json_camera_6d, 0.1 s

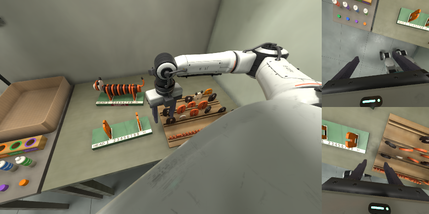R 13 47 555, 0 65 76, 92 -30 25, 66. L -399 175 172, 0 65 76, 79 -47 40, 128. Base. Head -38 49. Camera 587, 0 -65 -76
{"right": {"position": [0.013, 0.047, 0.555], "rotation": [-0.396, -0.701, 0.593, 0.918, -0.304, 0.254], "gripper": 0.066}, "left": {"position": [-0.399, 0.175, 0.172], "rotation": [-0.614, -0.599, 0.514, 0.789, -0.466, 0.400], "gripper": 0.128}, "base": [0.000, 0.000, 0.000], "head": [-0.661, 0.861]}

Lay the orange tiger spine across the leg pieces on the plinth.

{"right": {"position": [0.025, 0.050, 0.556], "rotation": [-0.248, -0.734, 0.632, 0.969, -0.190, 0.159], "gripper": 0.024}, "left": {"position": [-0.399, 0.175, 0.172], "rotation": [-0.614, -0.599, 0.514, 0.789, -0.466, 0.400], "gripper": 0.128}, "base": [0.000, 0.000, 0.000], "head": [-0.660, 0.861]}
